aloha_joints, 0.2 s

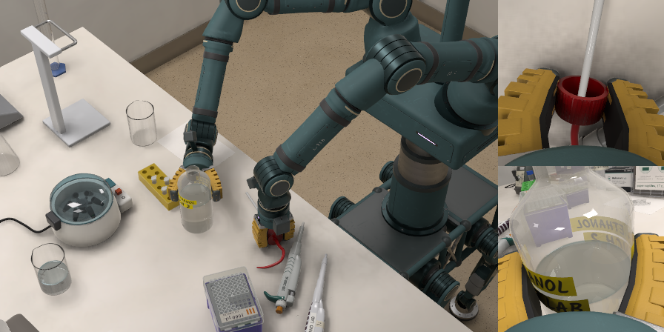R joints 25 66 16 83 99 52 15, 730 -121 997, 68 73 0, 73 -68 0, 67. L joints -18 65 -13 76 -12 45 90, 639 39 920, 0 0 -100, -94 35 0, 34. Torso joints 183. Camera 1452 915 2375, -45 -53 -72, -75 66 -2
[-0.321, 1.134, -0.223, 1.318, -0.202, 0.786, 1.577, 0.39, 0.437, 1.149, 0.275, 1.451, 1.724, 0.910, 0.258, 0.77, 0.183]

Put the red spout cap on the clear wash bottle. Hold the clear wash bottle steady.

[-0.321, 1.137, -0.223, 1.317, -0.202, 0.785, 1.577, 0.02, 0.438, 1.150, 0.274, 1.451, 1.725, 0.910, 0.256, 0.72, 0.183]
